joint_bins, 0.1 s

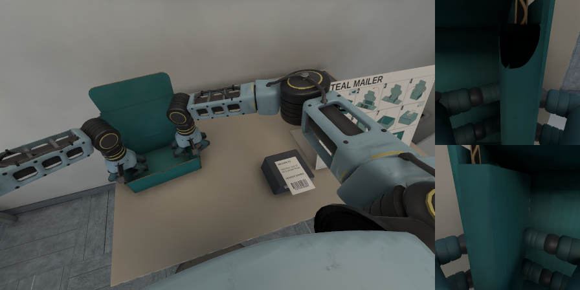R joints 83 19 -104 80 84 -74 -30, 494 -58 14, 1 -3 -100, -6 100 -3, 21, tips 19 -17 107, 19 19 107, -19 19 107, -19 -17 107. L joints 81 38 -102 93 80 -74 -30, 478 166 5, 0 4 -100, -6 100 4, 3, tips 19 10 107, 19 -9 108, -19 -9 107, -19 10 107. Torso joints 677. Base. Head -20 54. Camera 118 -23 568, 55 -20 -81, -34 -94 0

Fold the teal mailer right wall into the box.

128 128 128 128 128 128 128 13 128 129 127 128 128 128 128 128 128 128 128 127 128 128 128 128 128 128 128 0 128 128 128 128 128 128 128 128 128 128 128 128 128 128 128 128 128 128
